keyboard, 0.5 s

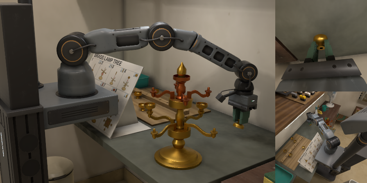R 397 459 1216, -1 100 -1, -51 0 86, 22. Base. Camera 533, 0 28 96, 100 -1 0

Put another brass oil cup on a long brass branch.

> a59 r2 w14 k25 q35 j19 x21
